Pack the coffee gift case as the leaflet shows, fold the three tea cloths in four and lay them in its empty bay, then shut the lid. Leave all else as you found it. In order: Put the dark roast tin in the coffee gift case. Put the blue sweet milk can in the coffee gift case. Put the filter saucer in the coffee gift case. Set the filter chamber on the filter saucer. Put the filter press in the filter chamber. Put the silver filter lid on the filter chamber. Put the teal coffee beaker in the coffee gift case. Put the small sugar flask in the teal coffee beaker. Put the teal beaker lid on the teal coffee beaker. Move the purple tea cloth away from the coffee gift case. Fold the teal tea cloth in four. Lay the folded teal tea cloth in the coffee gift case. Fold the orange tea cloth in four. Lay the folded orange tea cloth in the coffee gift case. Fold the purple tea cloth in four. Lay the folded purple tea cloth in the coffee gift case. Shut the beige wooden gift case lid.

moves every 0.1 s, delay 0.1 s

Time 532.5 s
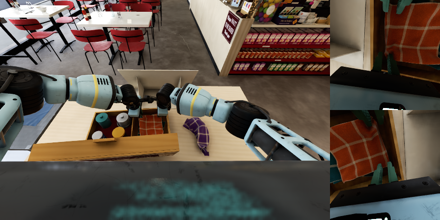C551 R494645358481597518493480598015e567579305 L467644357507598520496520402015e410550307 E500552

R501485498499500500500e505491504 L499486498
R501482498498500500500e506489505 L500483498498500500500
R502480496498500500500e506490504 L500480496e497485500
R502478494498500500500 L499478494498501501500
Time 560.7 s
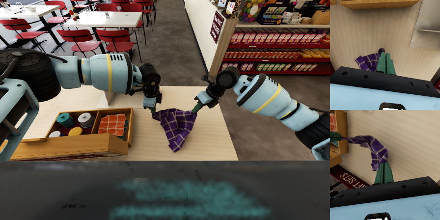C551 R541615342462593500577531556002e617573289 L488618344500600500516500599001e423540311 E500552

R511479491501496500500 L503477488500496500500
R511479490501496500500 L502477488500496500500
R511480490502497500500 L502478487500497500500
R509481488502496500500 L502479486500497500500
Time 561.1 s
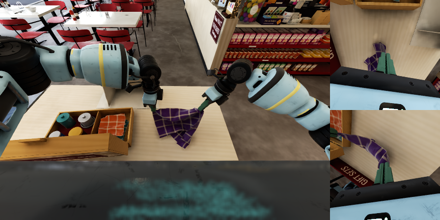C551 R545606338462593500574530560002e622569286 L489609338500600500510500599001e420534310 E500552

R508481487501496500500 L503479486500497500500
R507481486501496500500 L502479485499497500500e497484497
R506482485501496500500e511488493 L502480484499498500500
R506483483501496500500 L502480483500498500500
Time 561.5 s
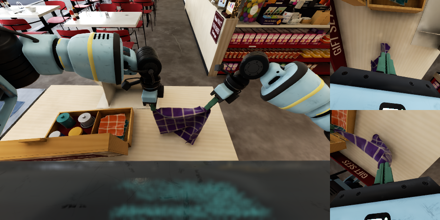C551 R548598332462593500571529565002e626565283 L490600332500600500507500600001e419527308 E500552

R505483483502496500500 L503480483500498500500
R505483482502495500500 L502482483500498500500
R505483482501495500500 L502481483500498500500
R505483482501496500500 L502481482499497500500
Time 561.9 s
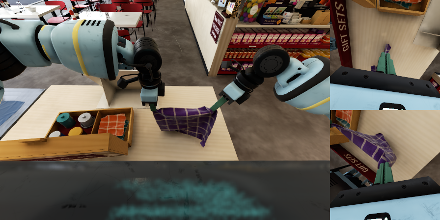C551 R551591325462593500566527570002e631561279 L491592325500600500504500600001e417522307 E500552

R504484482501496500500 L502482482
R504485481501496500500 L501484481500498500500
R503486481501497500500 L501484480
R502487481501498500500 L501486480
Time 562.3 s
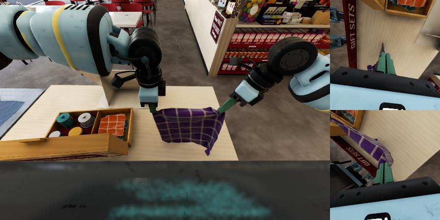C551 R552584316462593500562526574002e634558275 L492584317500600500500500600001e416517305 E500552

R502488482501498500500 L501488482
R501491483500498500500 L501490484
R501492485 L500492486
R501494488500499500500 L500494488
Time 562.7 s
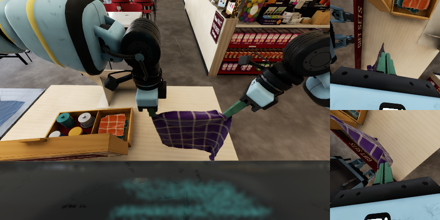C551 R553579309462593500560525576002e636556273 L492579309500600500500500600001e416514304 E500552

R501495490 L500495490
R500496492500499500500 L500496492e500493497
R500497495 L500497494
hold
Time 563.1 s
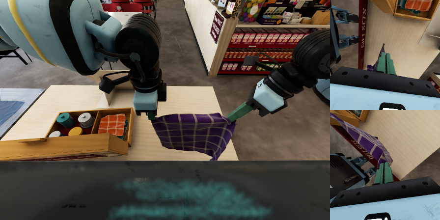C551 R553577305462593500559524577002e637555271 L492577305500600500500500600001e416512303 E500552

hold
R500500500
hold
hold
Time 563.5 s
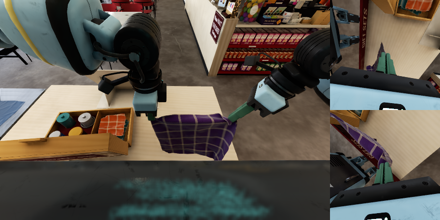C551 R553577304462593500559525577002e637555271 L492577305500600500500500600001e416512303 E500552

hold
hold
hold
hold
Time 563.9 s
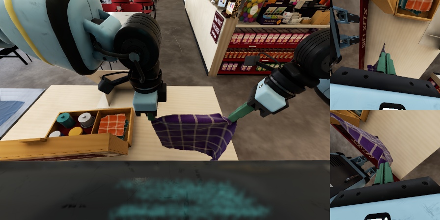C551 R553577304462593500559525577002e637555271 L492577305500600500500500600001e416512303 E500552

hold
hold
hold
hold
